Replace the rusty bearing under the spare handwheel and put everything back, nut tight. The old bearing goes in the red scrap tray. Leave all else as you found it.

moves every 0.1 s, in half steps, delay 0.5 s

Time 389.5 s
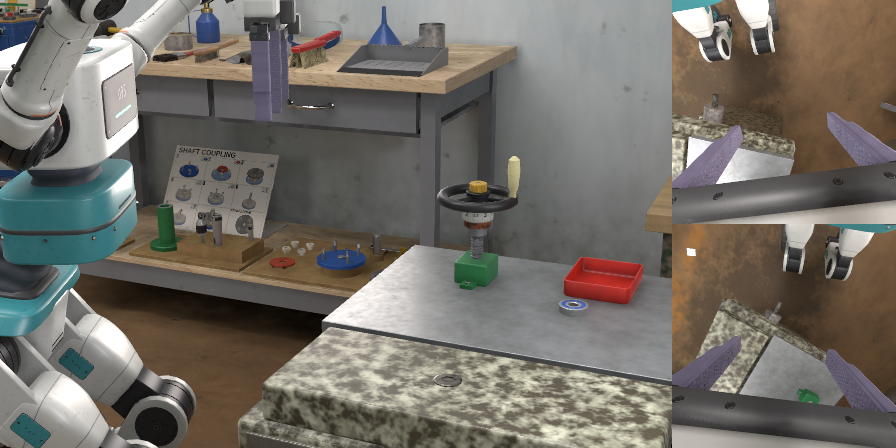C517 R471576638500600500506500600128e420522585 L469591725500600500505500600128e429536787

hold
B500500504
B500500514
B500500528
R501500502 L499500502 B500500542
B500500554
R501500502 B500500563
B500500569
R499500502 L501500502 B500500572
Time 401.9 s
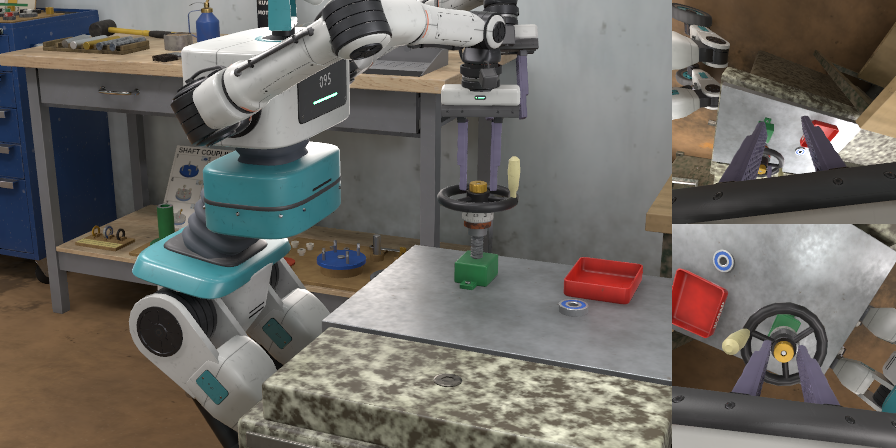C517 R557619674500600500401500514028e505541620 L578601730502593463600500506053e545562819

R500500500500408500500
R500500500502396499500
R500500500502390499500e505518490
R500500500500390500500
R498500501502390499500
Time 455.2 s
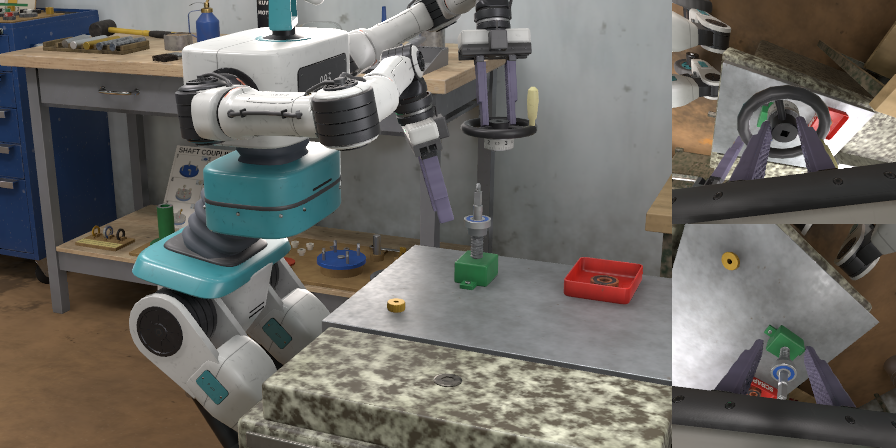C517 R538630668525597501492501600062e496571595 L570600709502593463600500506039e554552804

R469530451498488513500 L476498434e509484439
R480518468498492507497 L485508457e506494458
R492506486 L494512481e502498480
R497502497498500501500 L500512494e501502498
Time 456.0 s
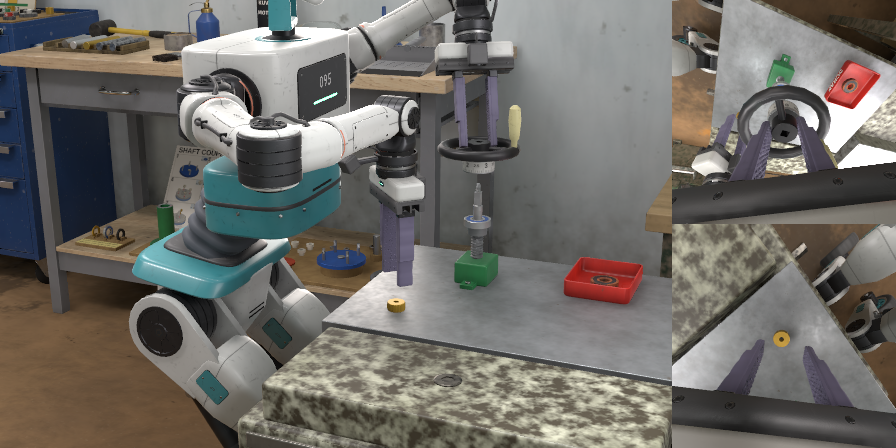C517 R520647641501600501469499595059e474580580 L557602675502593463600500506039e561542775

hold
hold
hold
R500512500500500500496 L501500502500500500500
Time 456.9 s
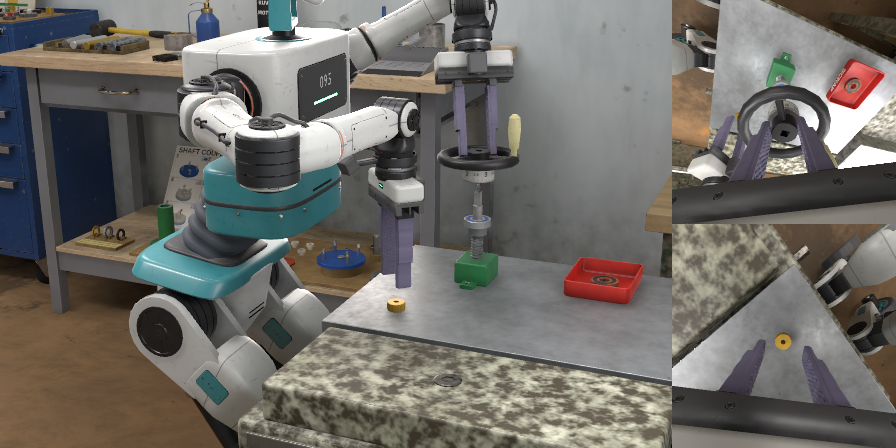C517 R520648641500600500469500595056e474580581 L557605675502593463600500506039e562543775

R500512500 L501528502500500500500e503506495
R500504500500500500460 L500526500e503506495
R498500501500500500460 L499522502e503508497
R498500501500500500490 L501518502e504510499
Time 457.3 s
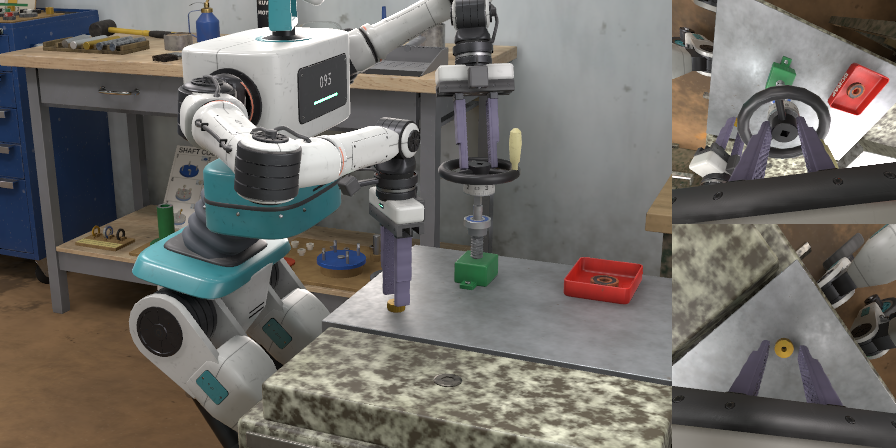C517 R520657640500600500469500595044e474584581 L557611675502594465600500506039e563545774

R500500500500500500490 L501512502e502508499
R500500500500500500490 L501508502e501504502
L501502502
hold
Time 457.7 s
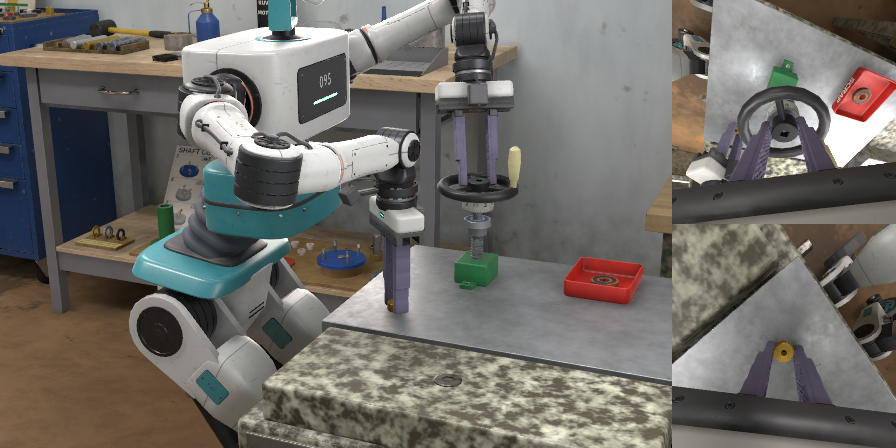C517 R520659640500600500469500595029e474585581 L557619675502594465600500506039e564547773

hold
hold
hold
hold
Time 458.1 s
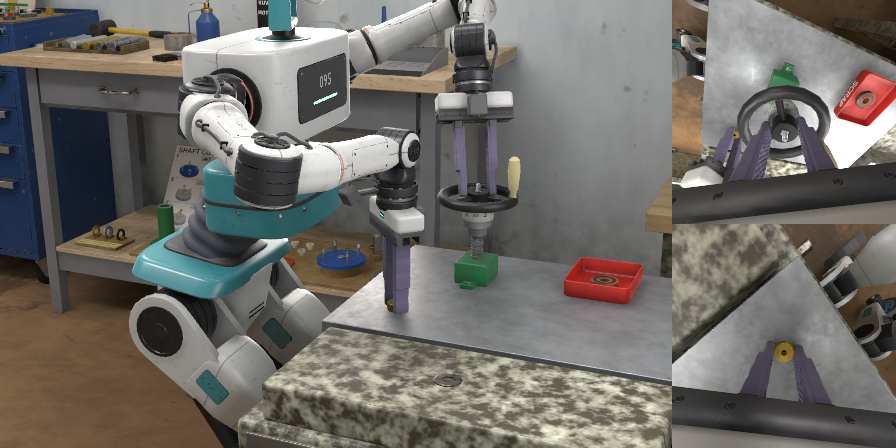C517 R520659640500600500469500595029e474585581 L557622675502594465600500506039e565549773

hold
hold
hold
L500504500500500500514
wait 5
R500494500
R500482500
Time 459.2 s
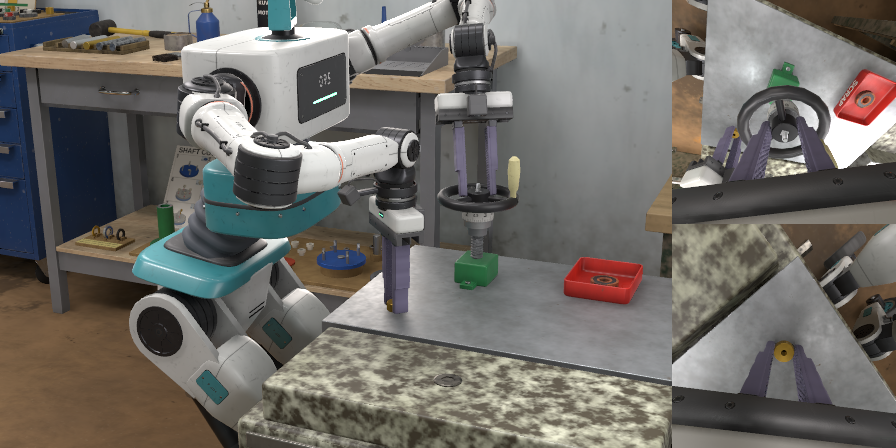C517 R520659640500600500469500595029e474585581 L557622675502593465600500506042e565549773

R502458501
R507432504
R514414512 L500494500
R526406524 L500482500
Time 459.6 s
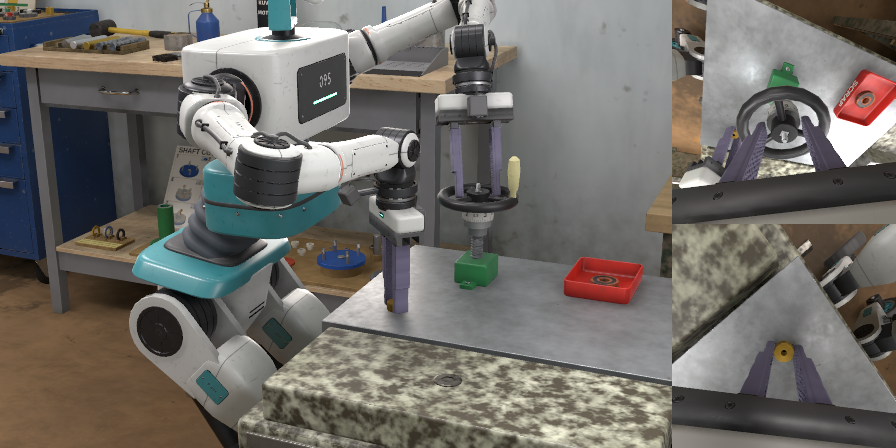C517 R520659640500600500469500595029e474585581 L557623675502594465600500506053e565549773

R535406531e547446525 L501462504
R538406537 L503444511
R541408540 L511442530
R544412541 L521456556e484496557
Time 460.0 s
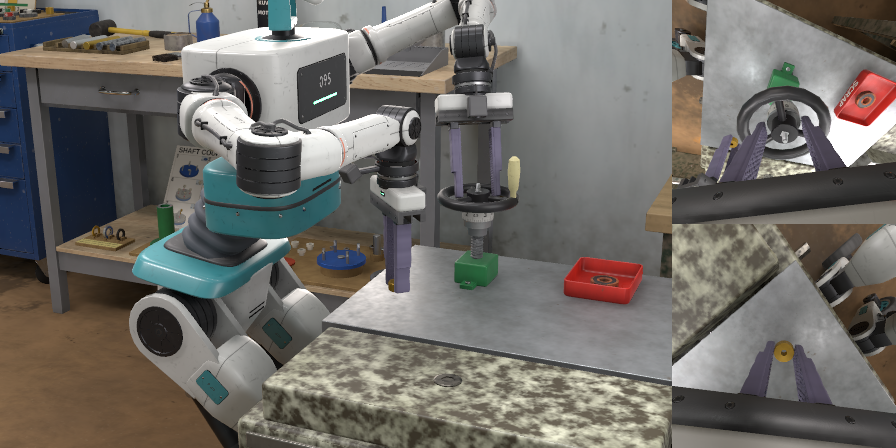C517 R521646641500600500469500595029e476579581 L557623675502594465600500506053e565549773

R552424549 L528472579e479506577
R562440559500500500500 L532480593e477520589
R572462564 L536482600502500499509e471526590
R577482569 L534482600e467528585
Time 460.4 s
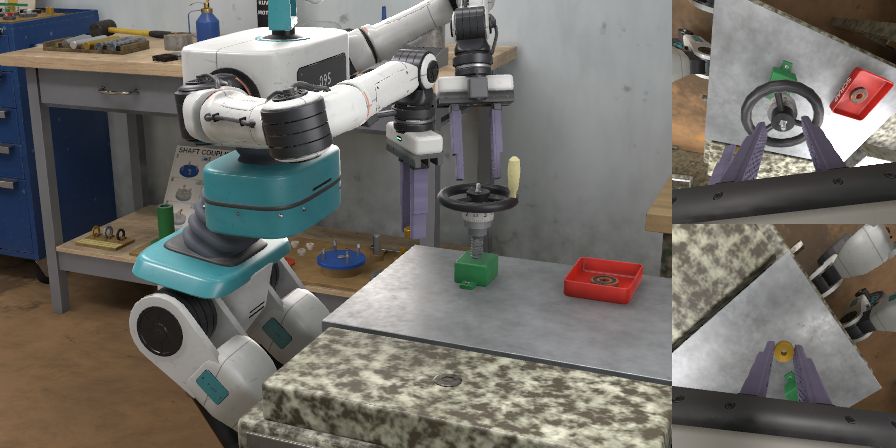C517 R530625649500600500469500595029e487568588 L558612678502594465600500506053e563546777

R572496566 L534480600502500501527e464530580
R560502555 L536480600e461530572
R543510537 L535482596500500500526
R522518518 L533484588
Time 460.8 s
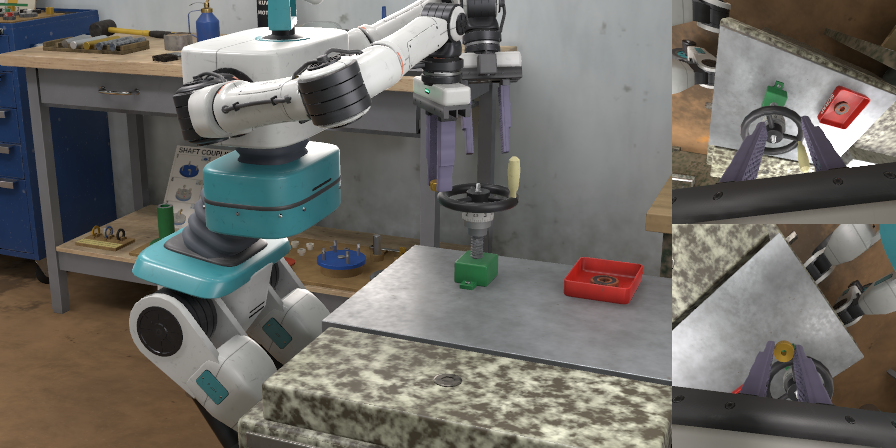C517 R543612661499600500469500595029e501560602 L566607698502593465600500506053e558550796

R508518506 L525488570502500499505
L516490547
L508494527
hold
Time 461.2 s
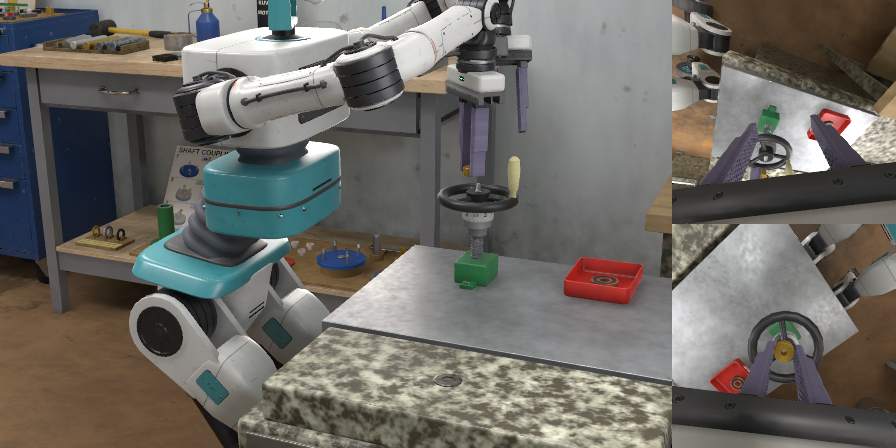C517 R556612673499600500469500595029e510559616 L573602719502593464600500506095e549557813

hold
hold
hold
L502500499
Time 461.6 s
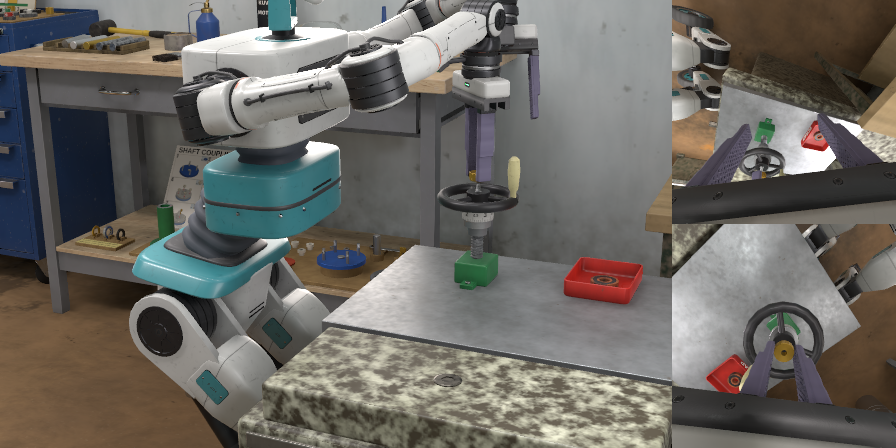C517 R557614674500600500469500595029e511560616 L577600731502593465600500505100e545561819

L502502499
hold
hold
hold
R500506500
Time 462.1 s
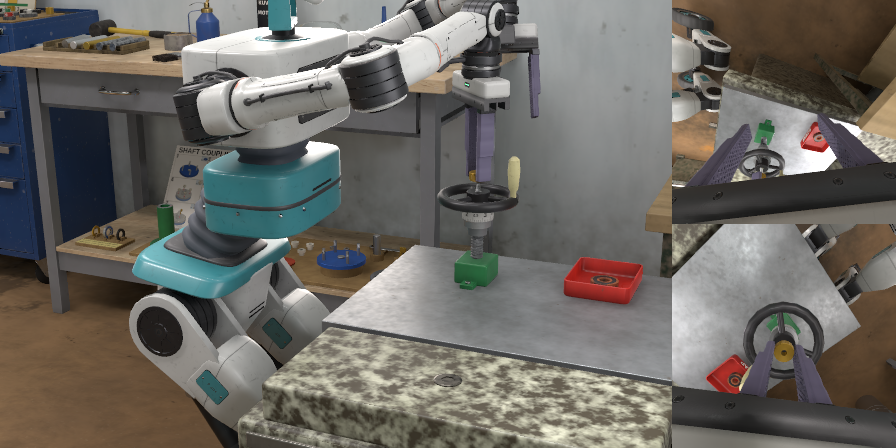C517 R557614674500600500469500595029e511560616 L577600731502594465600500505100e545561819

R502510499
R502514499
R500514500
R500512500
R500510500
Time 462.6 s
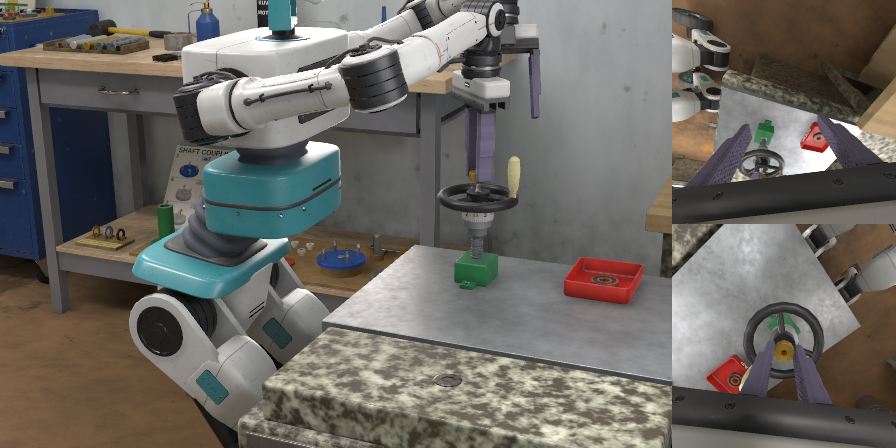C517 R557614674500600500469500595029e511561616 L578601731502594465600500505100e545561819

hold
hold
R499504498499536502500
R499504498499574502500
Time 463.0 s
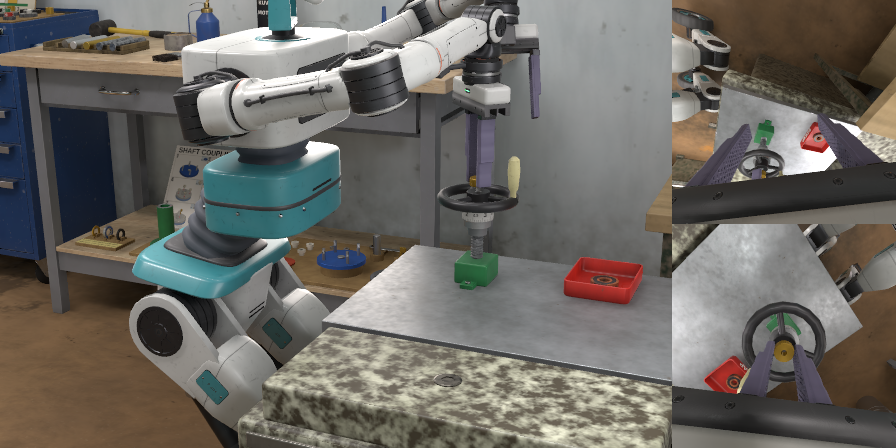C517 R557617674500600500469500595029e511562615 L578601731502594465600500505100e545561819

R500504500498596501500
R500504500500606500500
R500504500500610500500
R500504500498610501500e497482503
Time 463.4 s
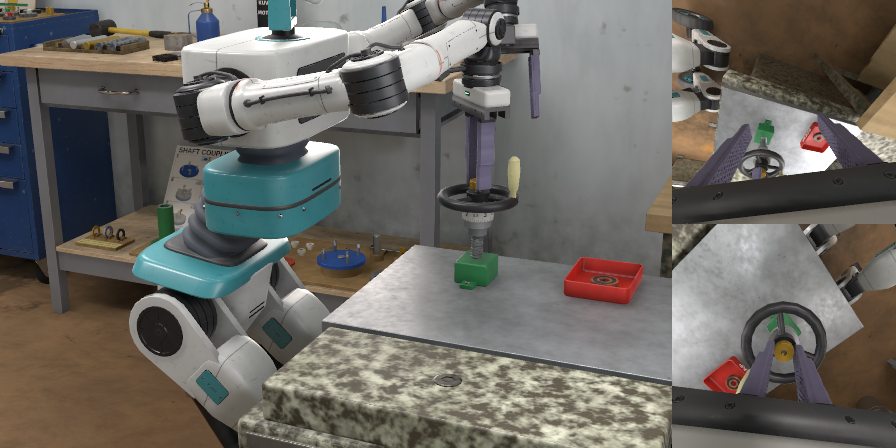C517 R557618674500600500473500596029e511562616 L578601731502594465600500506100e545561819

R500504500500612500500
R500504500500612500500
R500504500501612502500
R500504500500612500500
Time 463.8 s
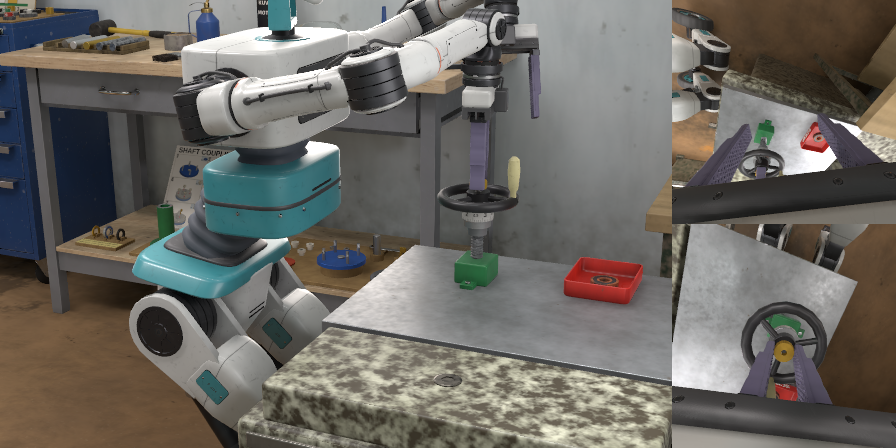C517 R557618674500600501544500590029e511560615 L578601731502594465600500505100e545561819

R500504500500612500500e495478504
R500504500501612502500
R500504500501610502500
R500504500500610500500
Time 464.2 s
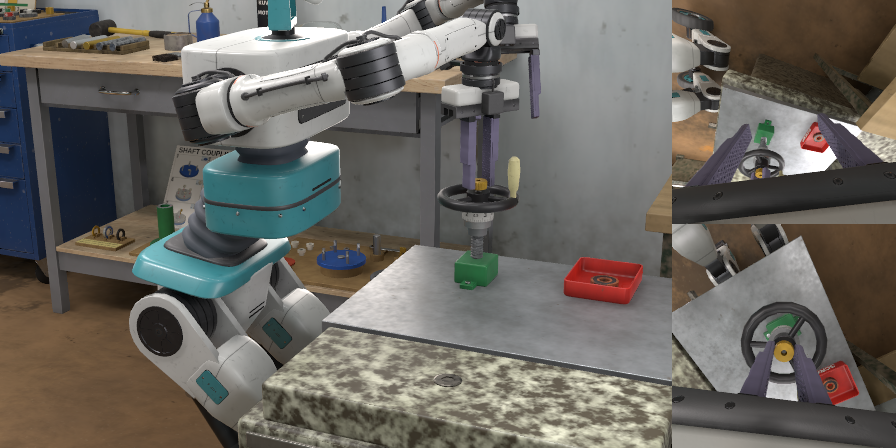C517 R557618674500600501596500528029e510557616 L578600731502594465600500505100e545561819

R500504500498612501500
R500504500501612502500
R502504499500612500500e492476509
R502504499500612500500
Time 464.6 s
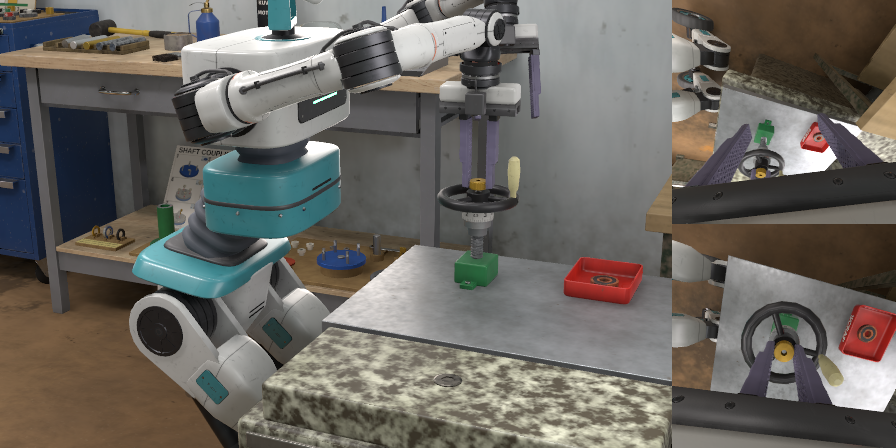C517 R557618674500600501585500448029e508552616 L578600731502594465600500505100e545561819

R502504499500612500500
R502504499498610501500
R499504498498610501500 L502500499
R499504498500612500500e492472515
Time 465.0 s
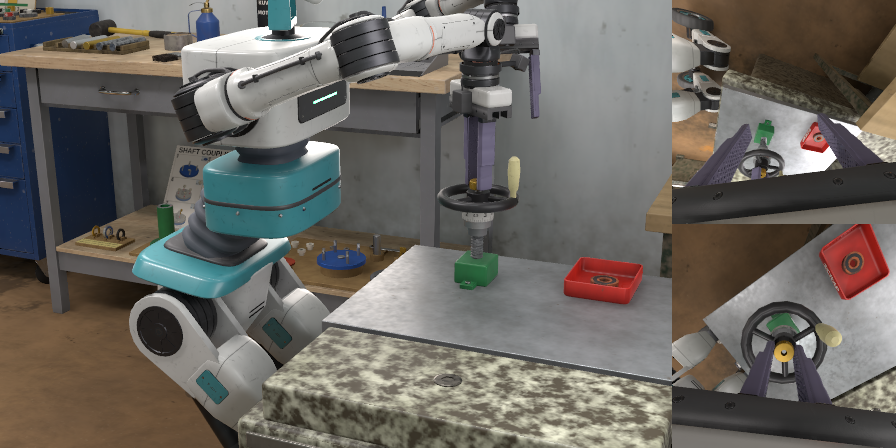C517 R557618674500600500519500402029e507548618 L578601731502594465600500506100e545561819

R499504498501612502500
R499504498499610502500
R499504498498602501500
R499504498498586501500
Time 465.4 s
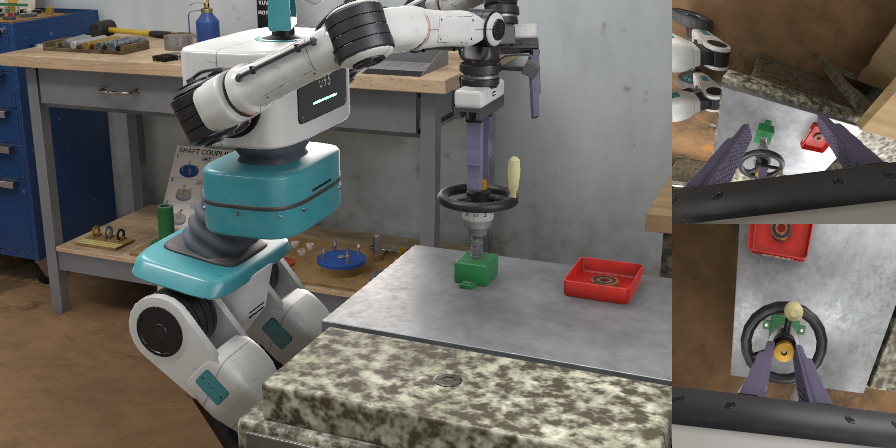C517 R557618674500600500440500420029e506543620 L578600731502594465600500506100e545561818

R499504498498550501500
R499504498498518501500
hold
hold
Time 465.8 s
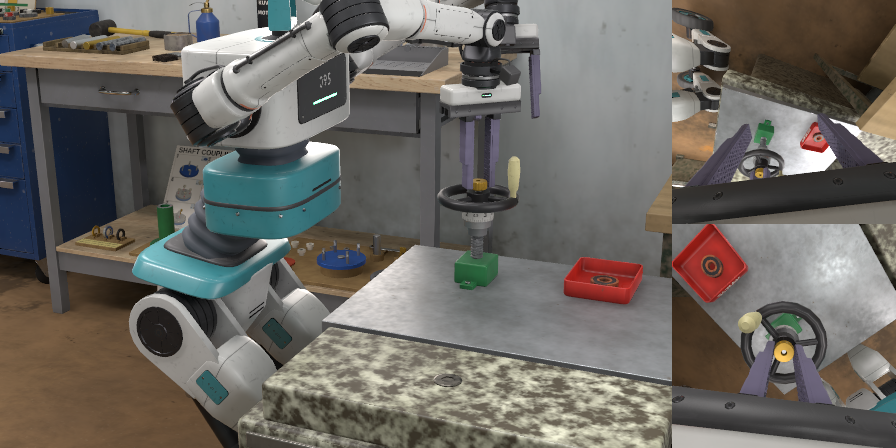C517 R557618674500600500401500490029e504537623 L578600731502594465600500506100e545561818

R499504498500500500510
R499504498501500502508
hold
R499504498498498501500
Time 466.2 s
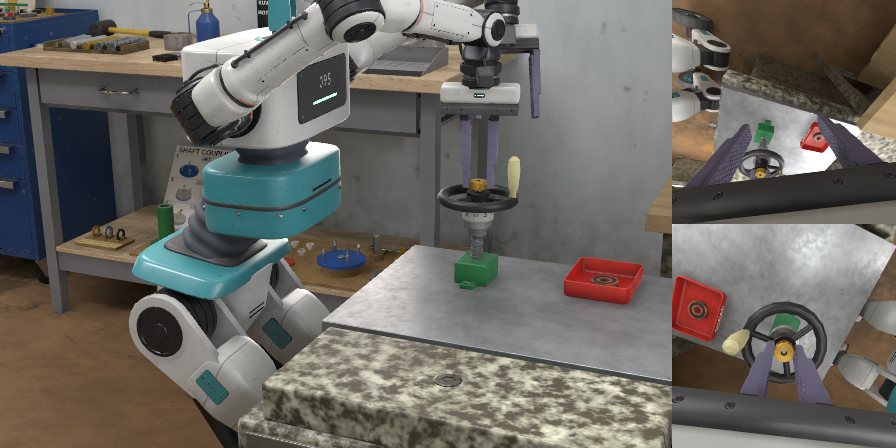C517 R557618674500600500402500521029e503536624 L578600731502594465600500505100e545561818

hold
hold
hold
hold
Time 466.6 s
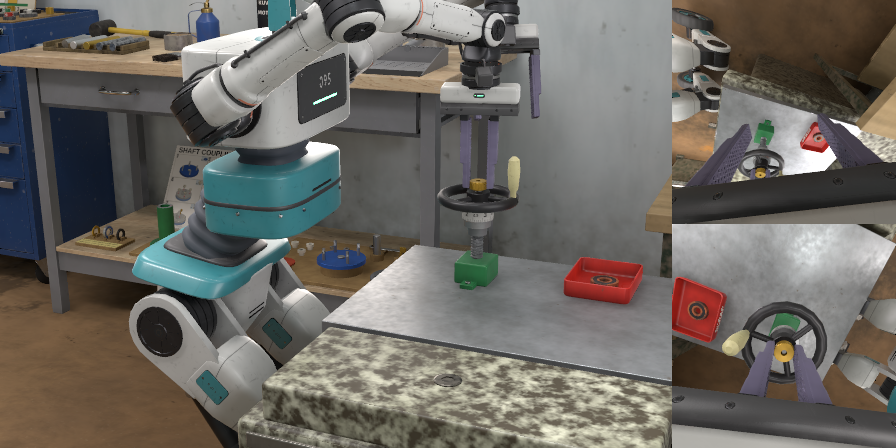C517 R557618674500600501402500522029e503536624 L578600731502594465600500505100e545561818

R501500502500494500500
R501500502500464500500
R500500500500430500500
R499500498500408500500
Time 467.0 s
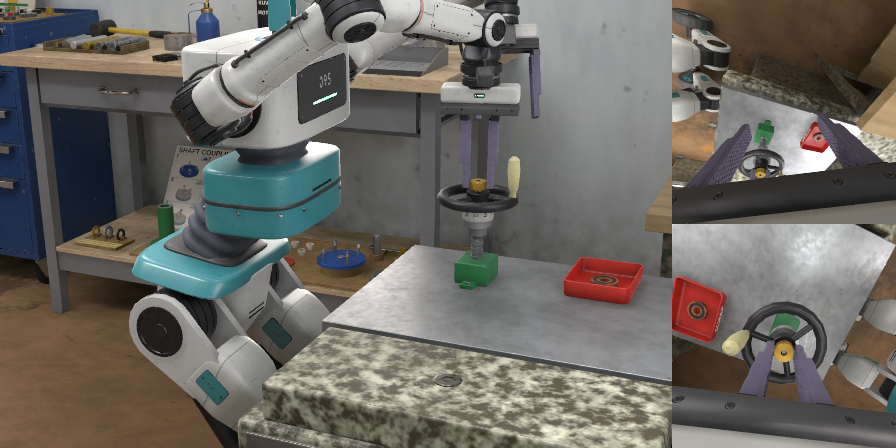C517 R557618674500600500402500521037e503536624 L578600731502594465600500505100e545561818

R500500500500396500500
R500500500500390500500
R500500500500390500500
R500500500502390499500e505518490
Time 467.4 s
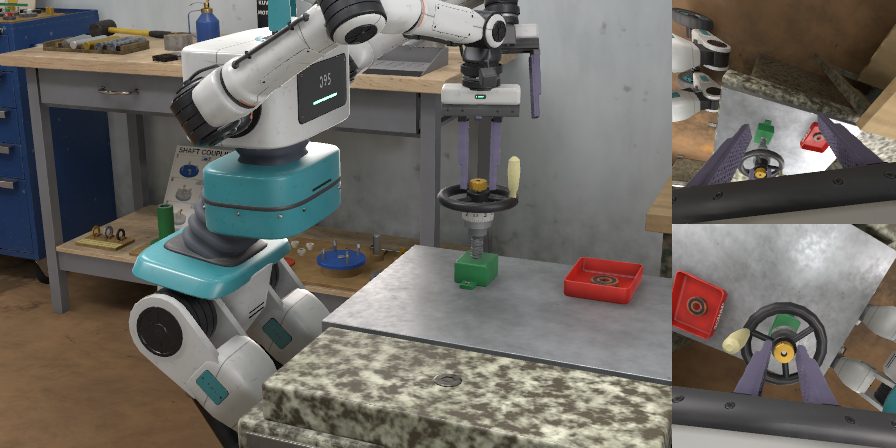C517 R557618674499600500400499502037e504538623 L578600731502594465600500506100e545561818

R500500500502390499500
R500500500500390500500
R502500499500390500500
R502500499500390500500
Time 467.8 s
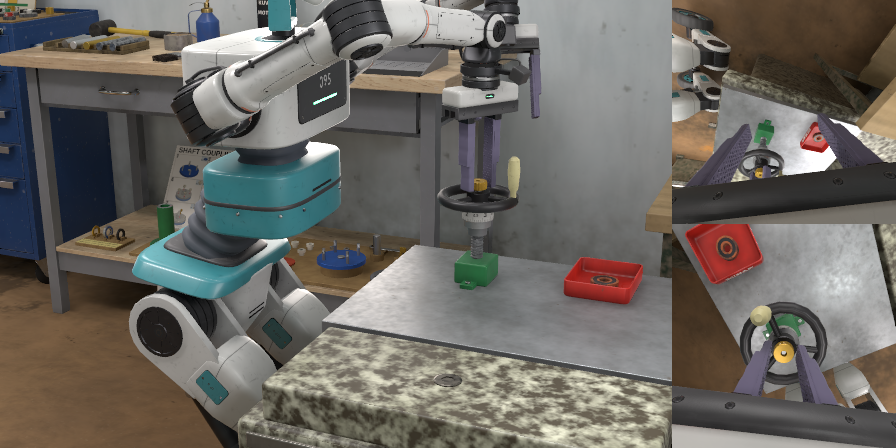C517 R557618674500600500428500431037e506544620 L578600731502594465600500506100e545561818

R500500500500390500500
R498498501500390500500
R500500500502390499500
R500500500502390499500
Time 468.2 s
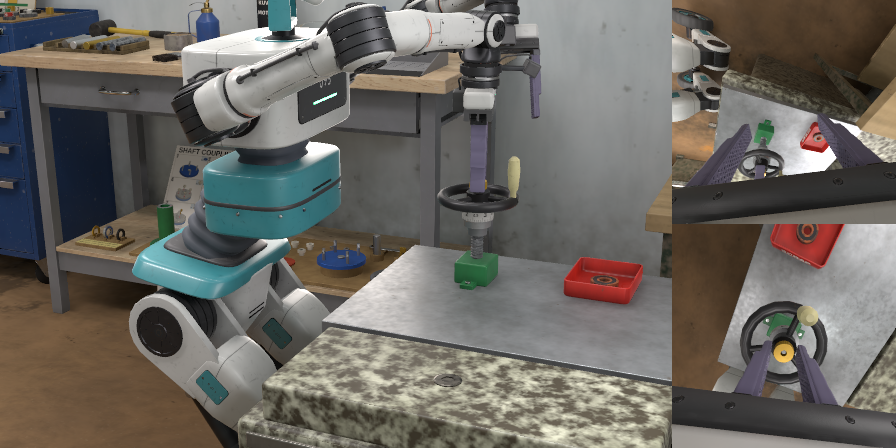C517 R557618674500600500503500400037e507548618 L578600731502594465600500506100e545561818

R500500500500390500500e504512499
R500500500500390500500
R500500500500390500500
R500500500500390500500
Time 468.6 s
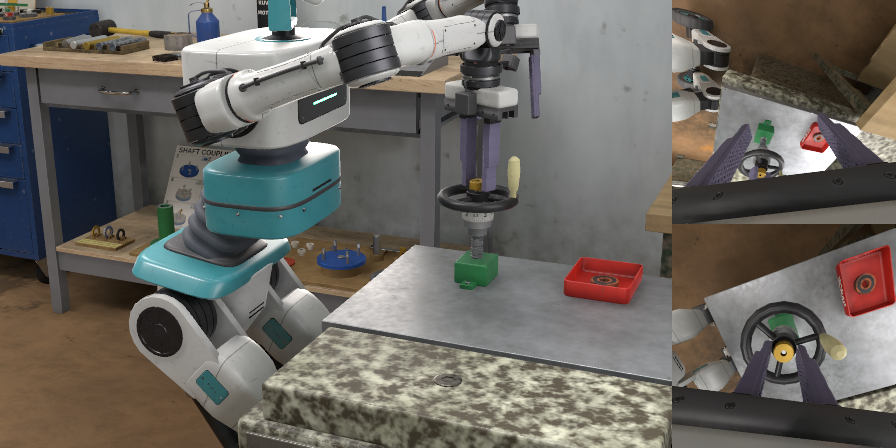C517 R557618674500600500576500435037e509553616 L578600731502594465600500506100e545561818

R500500500500390500500
R500500500500390500500
R500500500500390500500
R501500502500390500500
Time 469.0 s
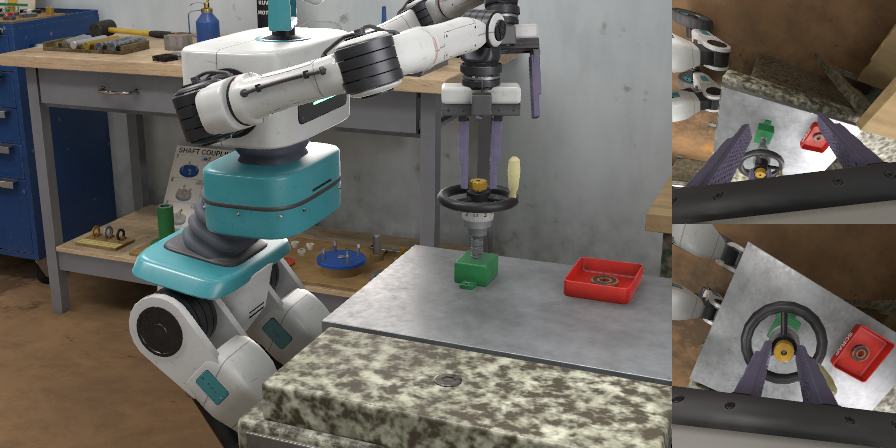C517 R557618674500600501599500512037e510557615 L578600731502594465600500506100e545561818

R500498500500392500500e502506501
R498500501500400500500
R500500500500414500500
R500500500500448500500
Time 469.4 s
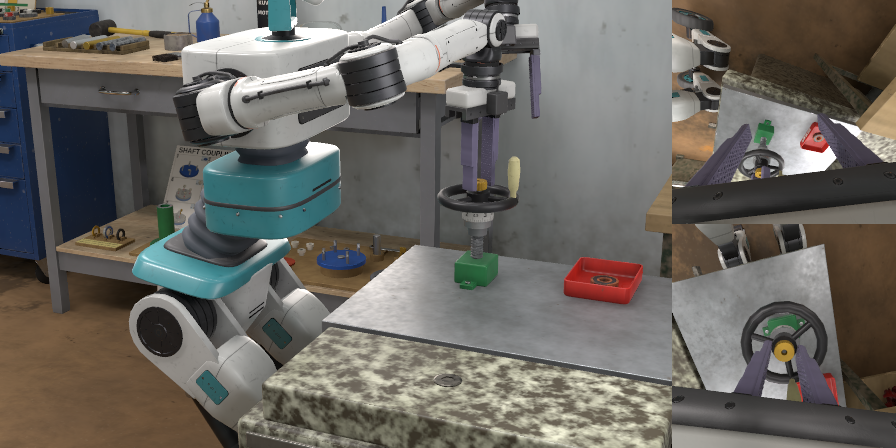C517 R557618674499600501558500582037e511561615 L578600731502594465600500506100e545561818

hold
hold
R500500500500502500463
hold
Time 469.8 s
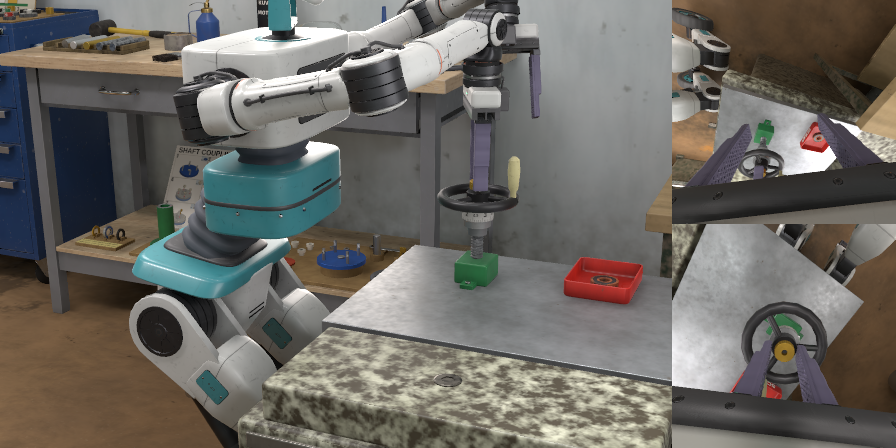C517 R557618674499600500484500599037e511562616 L578600731502594465600500505100e545561818

R500500500500500500500
hold
R500500500500506500500
R500500500500536500500
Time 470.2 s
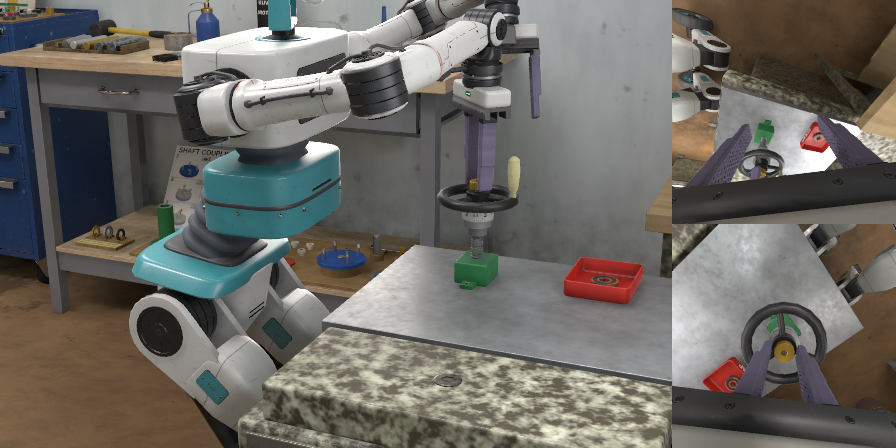C517 R557618674499600500469500595037e511563616 L578600731502594465600500505100e545561818

R500500500500570500500
R500500500500594500500
R500500500498604501500
R500500500498608501500e496484501
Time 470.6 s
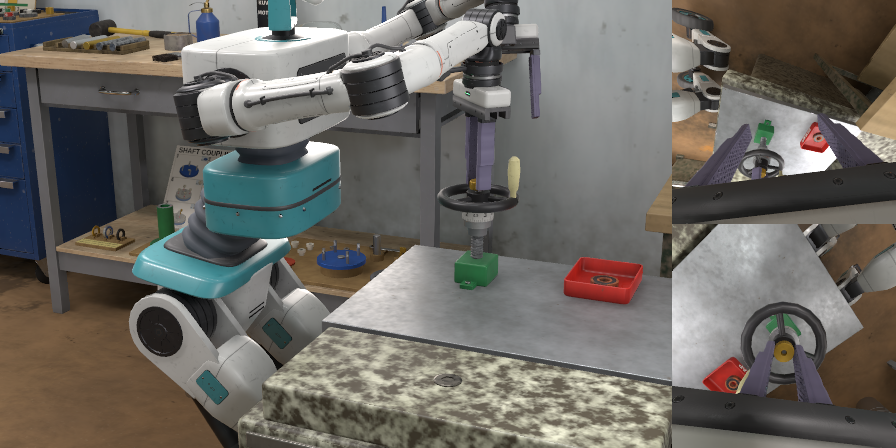C517 R557618674499600500470499595029e511563616 L578600731502594465600500506100e545561818

R500500500500610500500
R500500500500610500500
R500500500498610501500
R500500500498610501500e495480504
